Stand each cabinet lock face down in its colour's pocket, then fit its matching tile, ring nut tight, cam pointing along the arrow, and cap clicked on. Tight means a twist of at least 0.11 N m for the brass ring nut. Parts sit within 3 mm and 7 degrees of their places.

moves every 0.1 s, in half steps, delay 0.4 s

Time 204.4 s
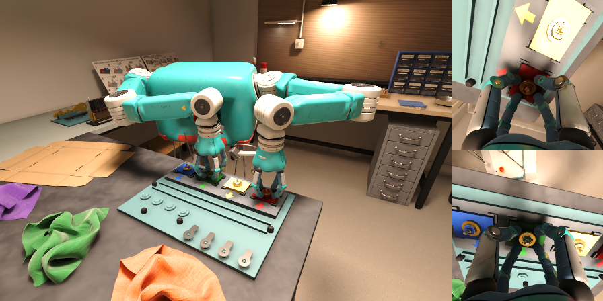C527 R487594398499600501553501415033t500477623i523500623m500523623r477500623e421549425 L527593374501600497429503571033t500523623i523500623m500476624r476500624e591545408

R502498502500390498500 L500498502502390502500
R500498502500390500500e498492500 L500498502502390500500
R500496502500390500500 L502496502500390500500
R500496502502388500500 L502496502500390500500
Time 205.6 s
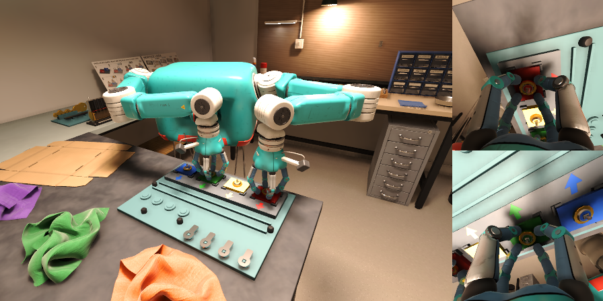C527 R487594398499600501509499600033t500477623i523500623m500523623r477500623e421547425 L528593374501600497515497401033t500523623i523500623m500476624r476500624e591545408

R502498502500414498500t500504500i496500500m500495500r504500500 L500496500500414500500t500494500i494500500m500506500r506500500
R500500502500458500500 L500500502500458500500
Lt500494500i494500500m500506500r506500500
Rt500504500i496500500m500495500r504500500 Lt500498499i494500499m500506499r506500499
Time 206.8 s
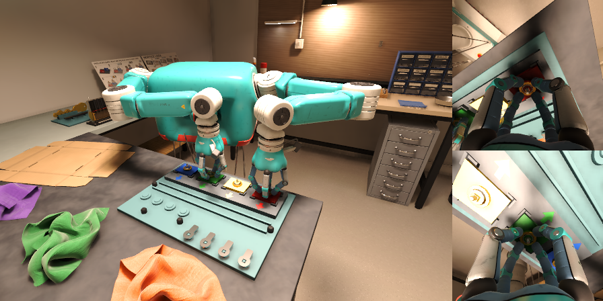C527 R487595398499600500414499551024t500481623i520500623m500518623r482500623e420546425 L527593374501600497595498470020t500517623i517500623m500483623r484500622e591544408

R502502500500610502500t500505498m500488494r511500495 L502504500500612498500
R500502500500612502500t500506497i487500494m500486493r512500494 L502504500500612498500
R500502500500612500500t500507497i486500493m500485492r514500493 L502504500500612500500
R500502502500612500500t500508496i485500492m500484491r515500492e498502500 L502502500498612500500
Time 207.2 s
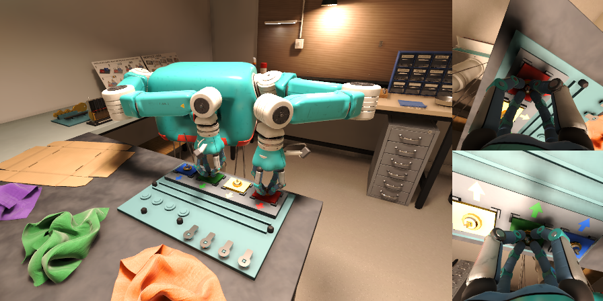C527 R487594398500600501456499590015t500486620i516500621m500515622r485500621e420546425 L527593374501600496563497422014t500513621i515500622m500485622r485500622e591544408

R500502502500612502500t500509495i483500490m500483490r516500491 L502502500498612498500
R500502502500612502500t500510495i482500490m500482489r517500490 L500504502498612498500e500496500
R500502502500612500500 L500504502498612498500
R500502502500612500500 L502504502500612498500
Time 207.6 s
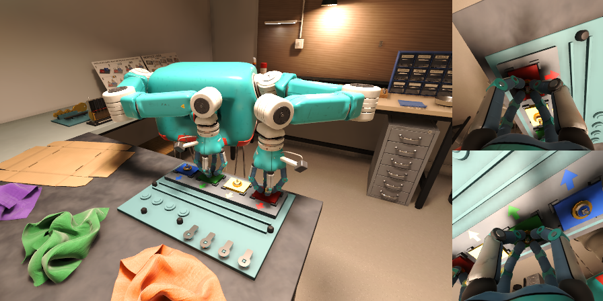C527 R487594398500600501537499593015t500486621i516500622m500514622r485500621e420547425 L527593374500600497485497401014t500513621i515500622m500485622r485500622e591545408

R500502502500612502500 L502504502500612498500
R500502502500612502500 L502504500500612500500
R500502502500612502500e502506500 L500502502498612500500
R500502502500612500500 L500502502498612498500
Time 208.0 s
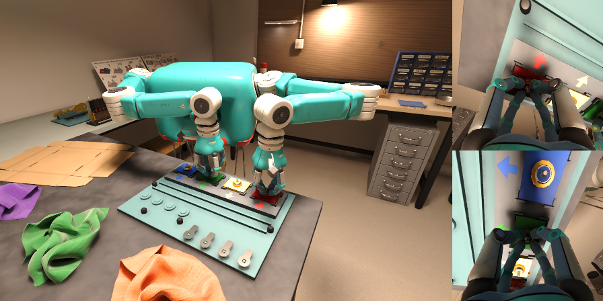C527 R487594398500600501594500535015t500486621i516500622m500514622r485500621e420547425 L527593374501600496417499445014t500513622i515500622m500485622r485500622e591544408

R500502502500612500500 L500502502498612498500
R500502502500612500500e500504500 L502502502500612498500
R502502502500612502500 L502502502500612498500
R502502502500612502500 L502502502500612498500
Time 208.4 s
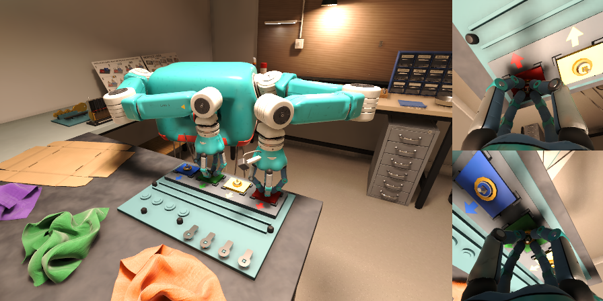C527 R487594398499600500589501454015t500486621i516500622m500514622r485500621e421548425 L527593374501600496403502524014t500513621i515500622m500485622r485500622e591545408

R502502502500612500500 L502502502500612500500e500500500
R502502502498612500500 L502502502498612500500
R502502502498612500500 L502502502498612498500
R502502502500612500500e502504500 L502502502498612498500
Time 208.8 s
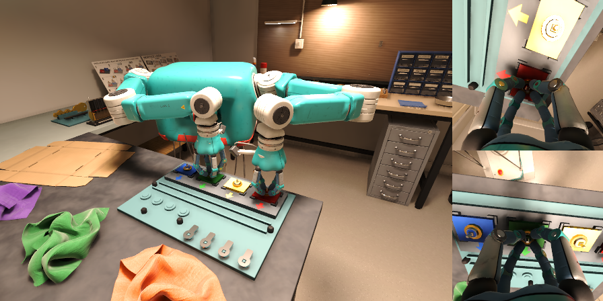C527 R487594398499600501526501403015t500486621i516500622m500514622r485500621e421549425 L527593374501600497453503588014t500513621i515500622m500485622r485500622e591545408

R502502502500612500500 L500502502500612498500t500491495i483500491m500516491r516500491
R502502502500612502500i482500489m500481489r518500490 L502502502500612498500t500500499i494500497m500505497r505500497
R502502502500610502500t500507496i485500492m500485491r514500492 L502502502500580498500t500508502i505500501m500494501r494500501
R502502502500610500500t500500499i495500497m500495497r504500497 L502502502500534500500t500510501i508500501m500491501r491500501
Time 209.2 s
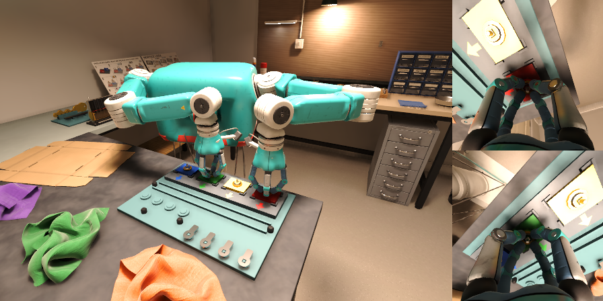C527 R487594398499600500446500416015t500486621i516500622m500514622r485500621e421551425 L527593374501600497533503594014t500513621i515500622m500485622r485500622e591545408

R502502500500578500500t500492502i505500501m500506501r494500501 Lt500511502i510500502m500490502r490500502
R502500500500534500500t500490503i508500502m500509502r492500502 Lt500508501i508500501m500492501r492500501
Rt500489503i509500502m500510502r490500503 Lt500502501i503500501m500497501r497500501
Rm500509502r493500502 Lr500500501
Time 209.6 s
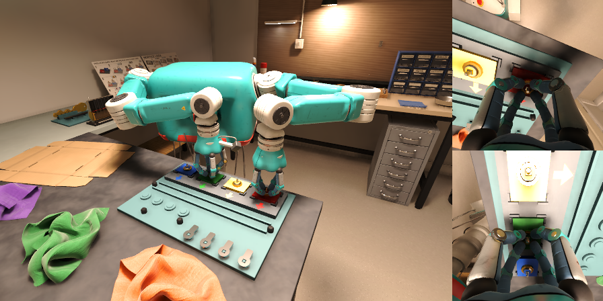C527 R487594398499600501401499484015t500486621i516500622m500514622r485500621e422552425 L527593374501600497584501554018t500515621i516500622m500484622r484500622e591546408

Rt500499500i502500500m500503500r498500500 Lt500498500i499500500m500501500r501500500
R500498502500466500500
R500498502500422500500m500499500r501500500e498488498
R500496502500398500500m500499500 L500498502500468500500
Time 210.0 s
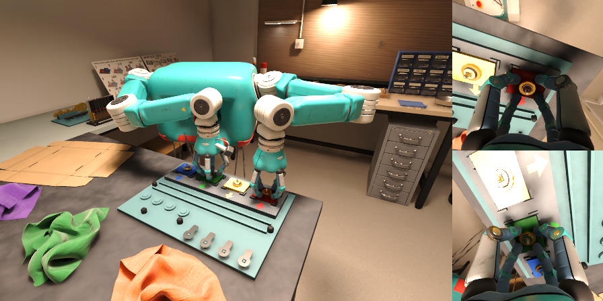C527 R487595398499600501400499509032t500476623i522500623m500522623r477500623e422554426 L527594374501600497585501553036t500525623i525500623m500475623r475500623e591546408

R500496502500390500500 L500498502500422500500
R502498502500388498500 L500498502500396500500e500492500
R502498502500390498500 L500496500500390502500
R500498502500390500500 L502496500502390502500
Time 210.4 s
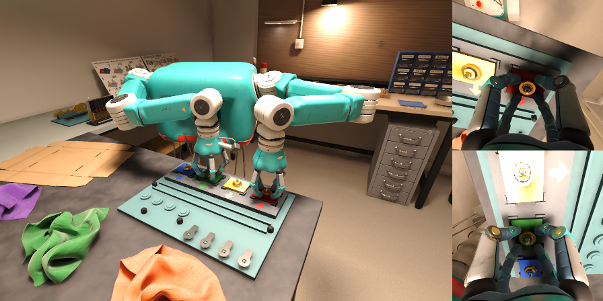C527 R487595398499600501404499471034t500476623i524500623m500524623r477500623e422553426 L527594374501600497583501556033t500523623i524500623m500476623r476500623e591546408

R500498500500388500500 L502498502502390502500
R500496500502388500500 L500498502502390502500
R500496502502390500500e502490498 L500496502500390502500
R502498502500390500500 L500496502500390500500
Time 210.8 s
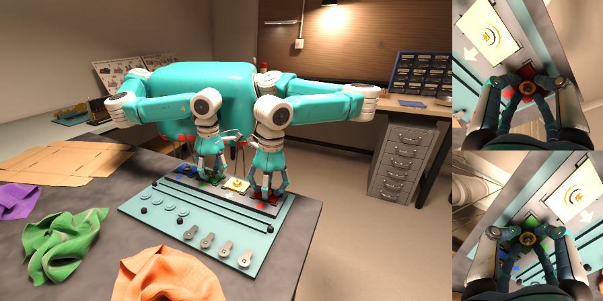C527 R487595398500600501457500410034t500476623i523500623m500523623r477500623e421551425 L527593374501600497521503598033t500523623i524500623m500476623r477500623e591545408

R502498502500390498500 L500496502502390500500
R500498502500390500500 L500498502502390502500
R500498502500390500500e496488499 L502498502500390502500
R500496502500388500500 L502496502500390500500
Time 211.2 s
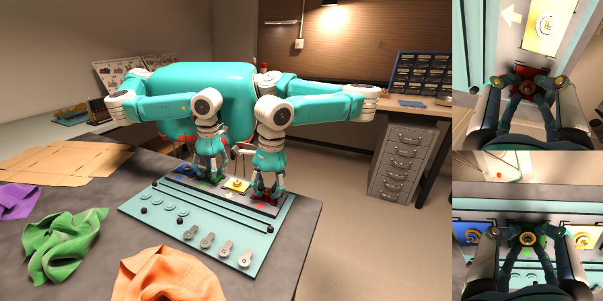C527 R487595398499600501538501408034t500476623i523500623m500523623r477500623e421549425 L528594374501600497442503581033t500523623i524500623m500476623r477500623e591545408

R500496500502388500500 L500496502502390500500
R502498502502390500500 L500498502502388502500
R502498502500390498500 L500498500500388502500
R502498502500388498500 L500496502500390500500
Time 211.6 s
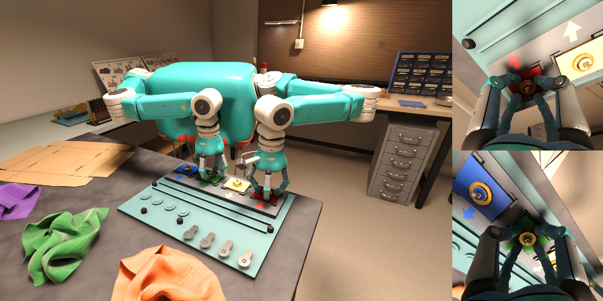C527 R487595398499600500594501466034t500476623i523500623m500523623r477500623e421548425 L528594374501600497401501512033t500523623i524500623m500476623r477500623e591545408

R500498502500388500500 L500496502502390500500e500492500
R500498502500390500500 L502498502502390502500
R500496502500390500500 L502496502500390502500
R500496502500390500500e498490500 L500498502500390500500
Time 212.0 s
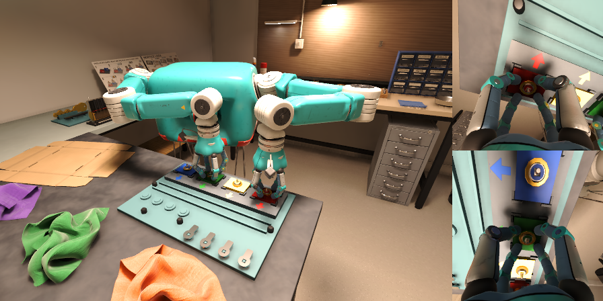C527 R487595398499600501588500547034t500476623i523500623m500523623r477500623e420547425 L527593374501600497425499434033t500523623i524500623m500476623r477500623e591545408

R502496500500390500500 L500498500502390500500
R502498500502390498500 L500498500502390502500
R500498502502388498500 L500496502500390502500
R500498502500388500500 L500496502500390500500
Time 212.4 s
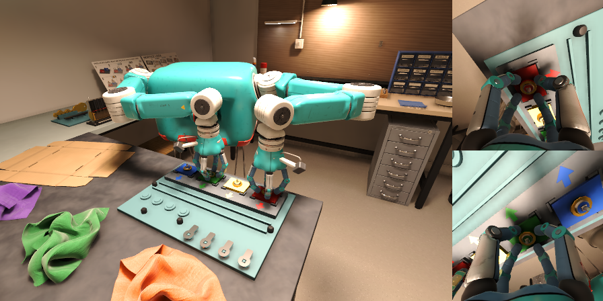C527 R487595398499600501524500597034t500476623i523500623m500523623r477500623e420547425 L528593374501600497498497400033t500523623i524500623m500476623r477500623e591544408

R500498502500390500500t500502500i499500500m500498500r502500500 L500496502502392500500t500498500i498500500m500502500r502500500
R502498502500424500500t500505500i496500500m500495500r505500500 L500498502502422502500t500495500i495500500m500505500r505500500
R502498502500468498500r505500500 L500500502500466502500t500495500i495500500m500505500
Rt500505500i496500500m500495500r505500500 Lt500495500i494500500m500505500r505500500
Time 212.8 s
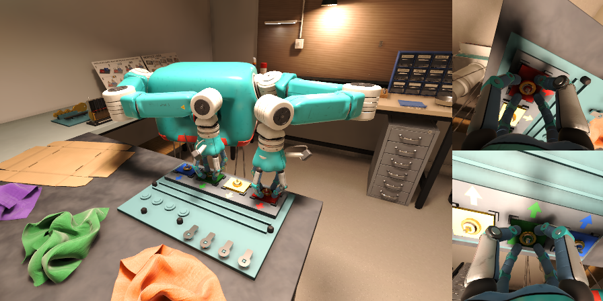C527 R487595398499600501444499583034t500476623i523500623m500523623r477500623e420546425 L527593374501600497572497431033t500523623i524500623m500476623r477500623e591544408

R500498502500500500500t500505500i495500500m500495500r506500500 Li494500500m500505500r505500500
Rt500501500i495500500m500499500r506500500 Lt500500499i497500500m500501500r501500500
Rt500504498i494500498m500493497r507500497 Lt500494497i492500496m500508496r508500496
Rt500510495i486500493m500484492r515500492 L502498500500502500500t500488494i484500491m500516491r516500491
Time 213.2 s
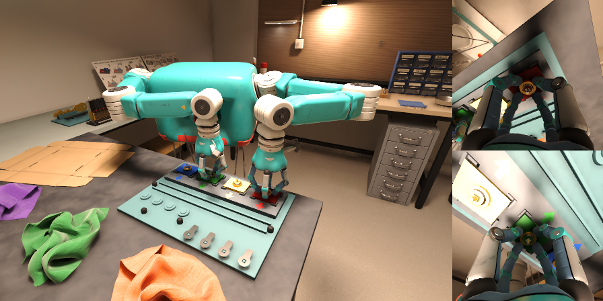C527 R487595398499600501413499550026t500481623i521500623m500520623r481500623e420546425 L527594374500600497595499470025t500519623i520500623m500480623r480500623e591544408

R500500500500534500500t500516491i478500487m500477487r522500486e500496500 L502498500500534498500t500483492i477500486m500523487r523500487
R500500500500578502500t500516491i478500487r522500486 L502500502498578498500t500490495i484500491m500514493r514500493
R500504500498604502500t500509495i484500491m500483491r516500490 L500502500498602500500t500492495i485500491m500515492r515500492
R500504500498612502500t500510495i482500490m500482490r518500490 L500502500500610498500t500491495i483500491m500516491r516500491
R500504500500612500500t500510494i481500489m500481489r519500489 L500502500500612498500t500490494i482500490m500517490r518500490
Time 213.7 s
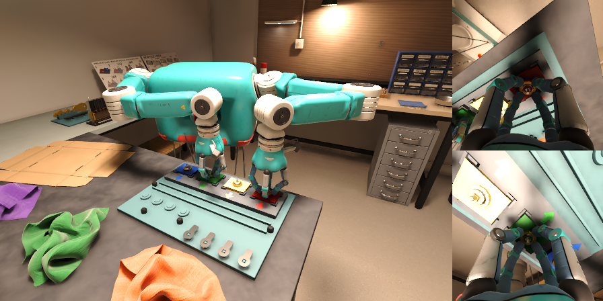C527 R487595398499600501413499550022t500482623i519500623m500518623r483500624e420546425 L527593374500600497595499469019t500516622i516500623m500484622r484500622e591544408

R498502500500612500500t500511494e498502500 L500502500498612500500t500489494i481500489m500518489r519500489
R500502502500612502500 L500502502498610500500
R500502502500612502500 L500502502498610498500e500494500
R500504502500612500500 L500502500498612498500
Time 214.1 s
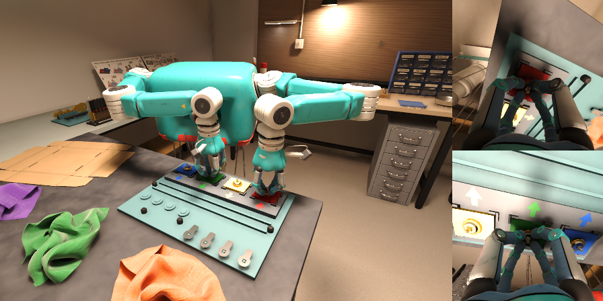C527 R487594398499600500465499594015t500487621i516500622m500515622r486500622e421546425 L527593374501600497554497416015t500513621i515500622m500485622r485500622e591545408

R500504502500612500500 L500502500500612500500
R500504502500612502500e500504500 L500502500500612500500
R500504502500612502500 L500500502498612498500
R500504502500612500500 L500500502498610498500
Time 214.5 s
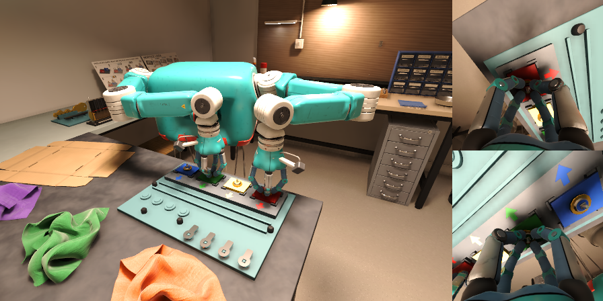C527 R487594398499600501546500589015t500487621i516500622m500515622r486500622e421546425 L527593374501600497475497403015t500513621i515500622m500485621r485500622e591544408

R500504502500612500500 L500500502498610500500
R500502502500612500500 L500500502498612500500
R500502502500612500500e500504500 L500500502500612500500e500498500
R502502502500612500500 L500500502500612498500
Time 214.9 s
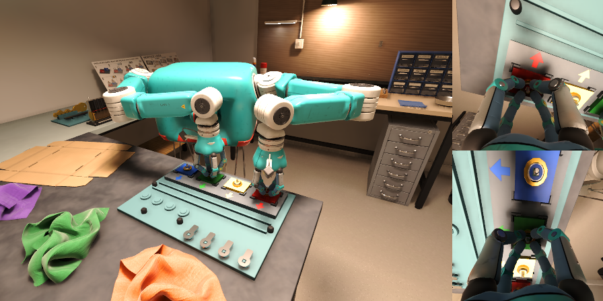C527 R487594398499600500597501526015t500486621i516500622m500514622r486500622e421547425 L527593374501600497411500454015t500513621i515500622m500485621r485500622e591545408

R502502502500614500500 L500500502498612498500
R502502502500614500500 L500500502498610500500
R502502502500612500500 L502500502500610500500
R502502502500612500500e500504500 L502500502500612500500
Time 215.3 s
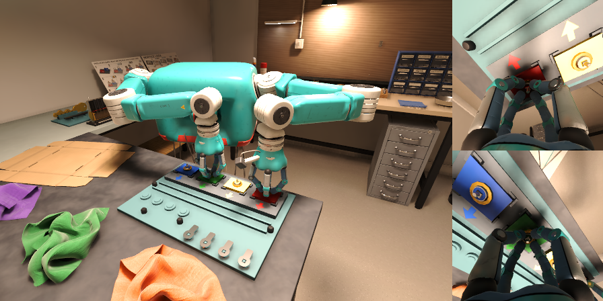C527 R487594398499600500584501446015t500486621i516500622m500514622r486500622e420548425 L527593374501600497406502535015t500513621i515500622m500485621r485500622e591545408

R502502502500612500500 L500500502498612498500
R502502502500612500500 L500500502498610498500e500496500
R502502502498612500500 L502500502498610498500m500519489
R502502502498612502500 L502500502500612500500t500492496i484500491m500515492r516500492
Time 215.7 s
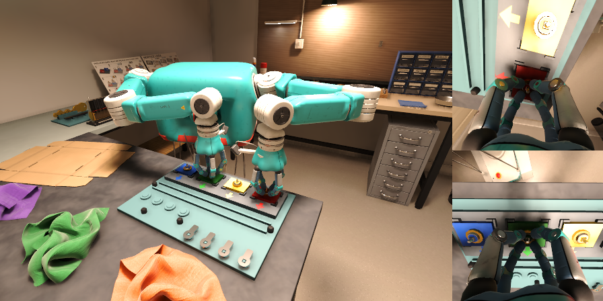C527 R487594398499600501516501401015t500486621i516500622m500514622r486500622e421550425 L527593374501600497462503593015t500513621i515500622m500485621r485500622e591545408

R502502502500612502500r519500488 L502500500500610500500t500500499i495500497m500505497r505500497
R502502500500612500500t500508495i485500491m500485491r515500491 L502500500500576500500t500508502i505500501m500494501r495500501
R502502500498610500500t500500499i495500497m500496497r505500497 L502500502500532498500t500510502i508500501m500492501r492500501
R502502500500580500500t500492502i505500501m500506501r494500501e500504500 Lt500511503i510500502m500490502r490500502
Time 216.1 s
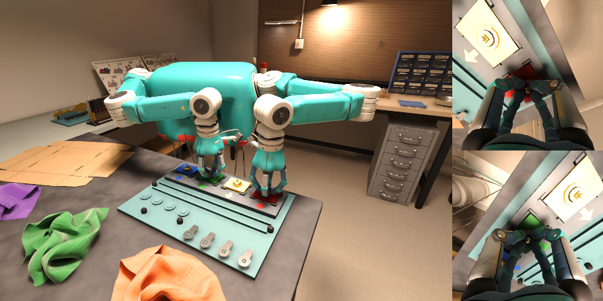C527 R487594398499600501437500422015t500486621i516500622m500514622r486500622e421551425 L527593374501600496543503590015t500513621i515500622m500485621r485500622e591545408

R502502500500536500500t500490502i507500501m500509501r491500501 L500498500t500506501m500494502
Rt500489503i509500502m500510502r489500502 Lt500501500i503500500r497500501
Rt500492502i506500502m500508502r490500502
Rt500498501i502500501m500503501r496500501 Li499500500r501500500
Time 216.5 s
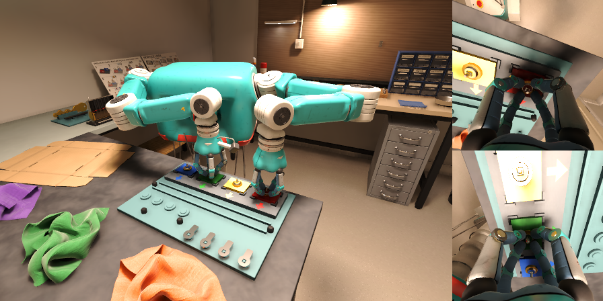C527 R487594398499600501400499493015t500486621i516500622m500514622r486500622e422553426 L527593374501600497584501554023t500519622i518500622m500482622r482500622e591546408

Rt500499500r501500500
R500498500500486500500m500499500r502500500
R500498502500446500500
R500498502500410500500t500501500 L502498502500488502500
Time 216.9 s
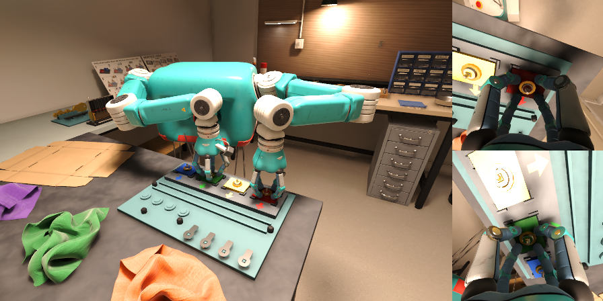C527 R487595398499600501400499509033t500477623i523500623m500523623r476500623e422553426 L527594374501600497585500553034t500524623i524500623m500476624r476500623e591546408

R502498502500396500500 L502498502500450502500
R502496502500392500500 L500498502500416500500
R500496502502392500500 L500496502500402500500
R500498500502392500500 L500496502500398500500
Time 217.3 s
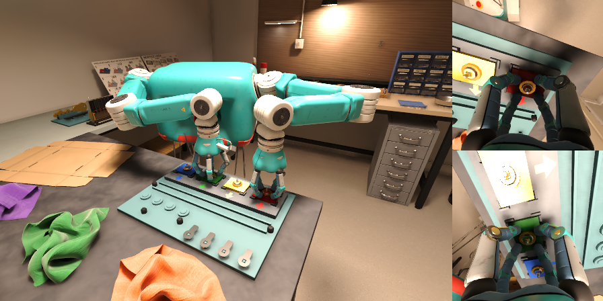C527 R487595398499600501400499491034t500476623i523500623m500524623r477500623e421553425 L527594374501600497584500553034t500523623i523500623m500476624r476500623e591546408

R502498500500392498500e494486499 L502496502502398502500
R500496502500392498500 L500498500502398502500
R500496502500392500500 L500498500500398502500e498492500
R500498502502392500500 L500498502500400500500
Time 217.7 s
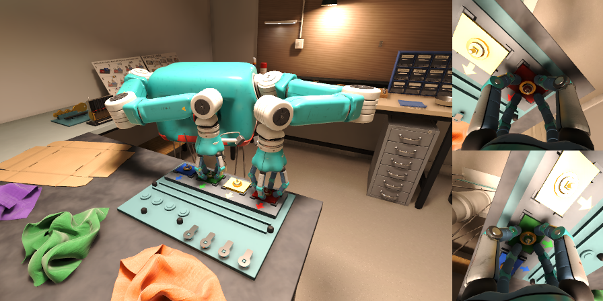C527 R487595398499600501437500422033t500477623i523500623m500523623r477500623e421551425 L527594374501600497546502589034t500523623i523500623m500476624r476500623e591546408

R500496502502392500500 L502496502502400502500
R502496502500392500500 L500498502502398502500
R502496500500392498500 L500496502500398500500
R500498500500392498500 L500496502500400500500
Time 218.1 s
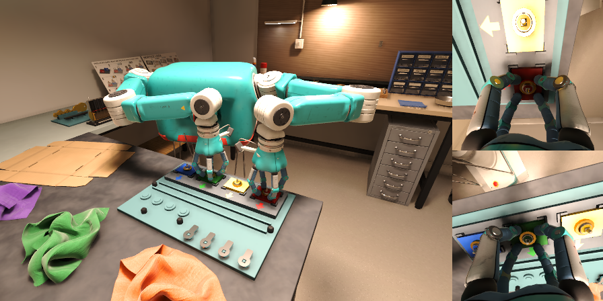C527 R487595398499600500514501401033t500477623i523500623m500523623r477500623e421549425 L527594374501600497471503596034t500523623i523500623m500476624r476500623e591545408

R500498502500392500500 L500496502500400502500
R500496502500392500500 L502498502502398502500
R502496502500392500500 L502498502502398502500
R500498502500394500500e500488498 L500498500500398500500
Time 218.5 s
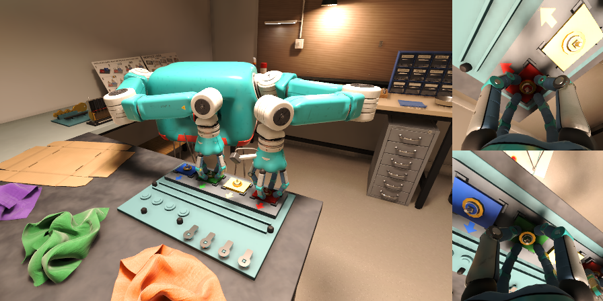C527 R487595398499600501581501442033t500477623i523500623m500523623r477500623e421548425 L527593374501600497413502549034t500523623i523500623m500476624r476500623e591545408

R502498502502392500500 L500496502500400500500
R500496502502392500500 L500496502502400502500
R502496502500392498500 L502496502502398502500
R500496502500392498500 L502498502500398500500
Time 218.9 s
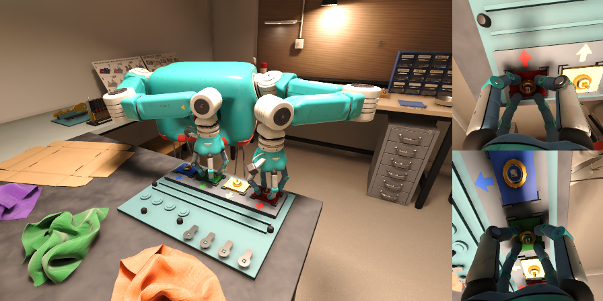C527 R487594398499600501598501519033t500477623i523500623m500523623r477500623e420548425 L528593374501600497403500475034t500523623i523500623m500476624r476500623e591545408

R500496502500392500500 L500498502500398500500e500494500
R500496502500392500500 L500496502502412500500
R502498502500392500500 L500496502500450500500
R500498500500406500500 L500498502500484500500
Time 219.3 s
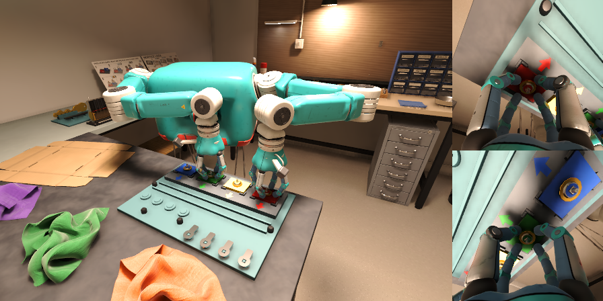C527 R487594398499600501554500584033t500477623i523500623m500523623r477500623e420546425 L528593374500600497448498415034t500523623i523500623m500476624r476500623e591545408

R500498500500446500500
hold
hold
hold
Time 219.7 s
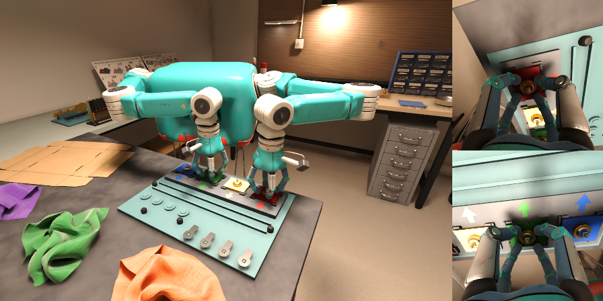C527 R487594398499600501475499597033t500477623i523500623m500523623r477500623e420546425 L528593374501600497505497400034t500523623i523500623m500476624r476500623e591544408

hold
R500498502500500498500
R499500504t500504500i495500500m500495500r505500500
R500500502t500505500r506500500
Rt500505500i494500500m500494500
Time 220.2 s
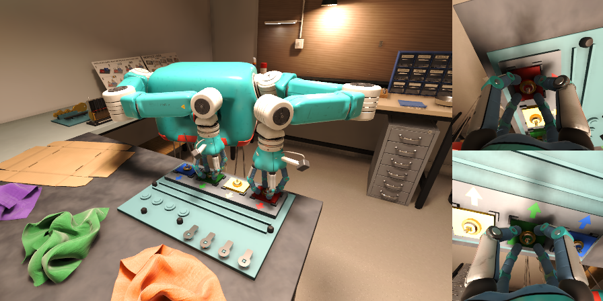C527 R487594398499600500453499588033t500477623i523500623m500523623r477500623e420546425 L527593374501600497506497400034t500523623i523500623m500476624r476500623e591544408

Rt500505500i494500500m500494500r506500500
Rt500501500i496500500m500494500r501500500
Rt500504498i494500497m500494497r507500497
Rt500510495i485500492m500486492r516500492
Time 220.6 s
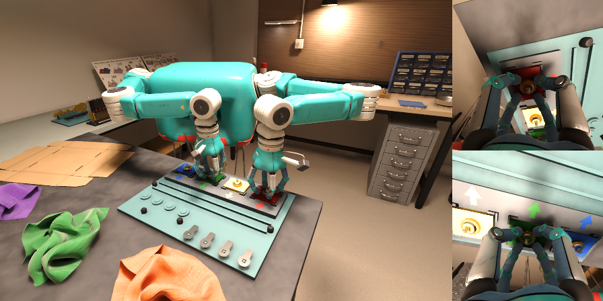C527 R487595398500600501453499588026t500481623i520500623m500520623r480500624e420547425 L527593374501600497506497400034t500523623i523500623m500476624r476500623e591544408

Rt500512494i484500491m500484491r517500491
R502500502t500505498i493500497m500493497r508500496
Rt500502499i493500497m500493497r508500497 L500498500
Rt500503499i491500496m500492496r509500496
Rt500504498i490500495m500491495r510500495
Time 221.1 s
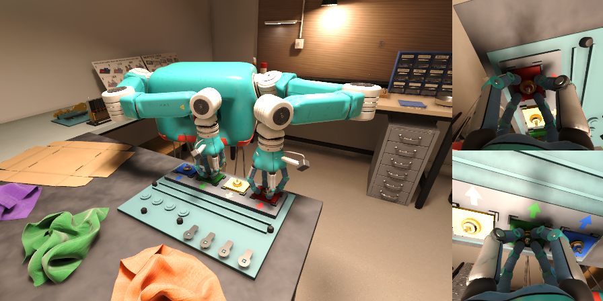C527 R487594398500600501453499588015t500486622i515500622m500515622r485500622e420546425 L527593374501600497506497400034t500523623i523500623m500476624r476500623e591544408

Rt500505497i489500494m500489494r512500494
Rt500506497i487500493m500488494r513500493
Rt500507496m500487493r514500492
Ri485500492m500486492r515500492
Rt500508496i484500491m500485492r517500491
R500500502t500509495i483500490m500483491r518500490
R500498502500496500500t500510494i481500489m500482489r519500489
R500496502500478500500t500511494i480500488m500481489r520500488e498492500
R500496502498462500500
R502496500498472500500
R500498500500490500500
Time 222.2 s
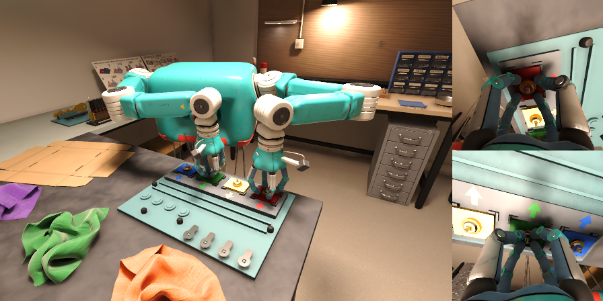C527 R487594398500600501453499588015t500487621i515500622m500515622r485500622e420546425 L527593374501600497506497400034t500523623i523500623m500476624r476500623e591544408

hold
hold
hold
R502500502t500516490i474500482m500475483r527500482
